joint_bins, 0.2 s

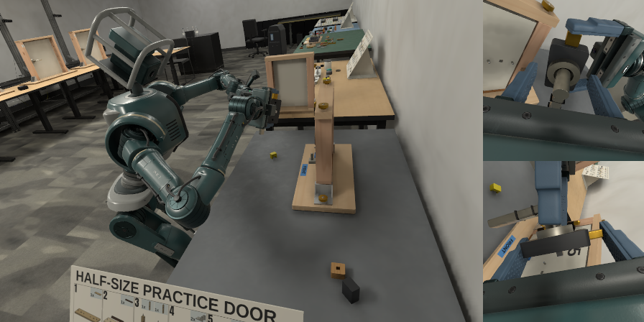R joints 62 56 -39 118 93 -51 -86, 484 -109 1058, 48 81 -35, 29 23 93, 98. L joints 93 36 -86 118 36 -25 81, 468 -80 1054, 47 -87 -16, -79 -50 37, 72. Torso joints 277. Base. Camera 377 -1032 1378, -2 88 -48, 99 -5 -14

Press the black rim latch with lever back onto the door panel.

128 128 128 128 128 128 128 204 126 117 128 117 124 128 129 167 128 128 128 128
